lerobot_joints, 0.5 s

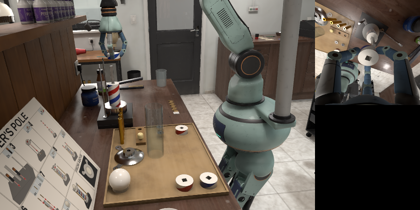R joints 4 23 70 0 83 90, 542 -39 306, -1 0 -100, -8 -100 0, 44, tips 0 -28 146, 27 16 146, -26 16 146. Torso joints 314. Base. Camera 454 982 494, -8 -92 -39, -99 10 -3
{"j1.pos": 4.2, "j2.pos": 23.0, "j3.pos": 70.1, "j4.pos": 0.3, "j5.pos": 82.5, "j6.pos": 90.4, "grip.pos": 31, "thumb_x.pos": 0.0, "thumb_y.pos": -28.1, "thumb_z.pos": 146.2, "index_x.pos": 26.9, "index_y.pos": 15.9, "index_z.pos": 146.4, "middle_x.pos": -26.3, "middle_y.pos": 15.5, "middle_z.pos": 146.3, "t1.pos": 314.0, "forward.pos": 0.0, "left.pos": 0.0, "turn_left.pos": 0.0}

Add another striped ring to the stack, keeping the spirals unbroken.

{"j1.pos": 5.5, "j2.pos": 25.7, "j3.pos": 68.6, "j4.pos": 0.0, "j5.pos": 80.9, "j6.pos": 91.4, "grip.pos": 20, "thumb_x.pos": 0.0, "thumb_y.pos": -14.8, "thumb_z.pos": 141.2, "index_x.pos": 10.6, "index_y.pos": 6.1, "index_z.pos": 139.8, "middle_x.pos": -9.5, "middle_y.pos": 5.1, "middle_z.pos": 139.1, "t1.pos": 314.0, "forward.pos": 0.0, "left.pos": 0.1, "turn_left.pos": 0.0}
